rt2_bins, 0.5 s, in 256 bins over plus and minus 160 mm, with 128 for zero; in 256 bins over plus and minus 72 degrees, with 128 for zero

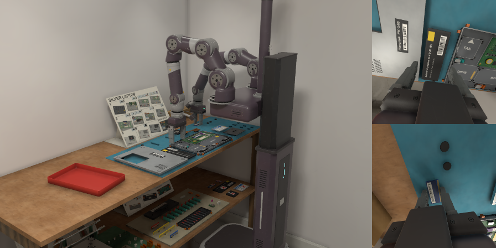R 532 -278 12, -1 0 -100, -100 1 1, 32. L 308 222 89, 1 0 -100, -1 -100 0, 80. Base. Camera -928 1764 785, 58 -76 -30, -80 -61 0

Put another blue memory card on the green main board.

0 127 129 146 128 128 130 199 128 128 128 128 128 128 38 128 128 128
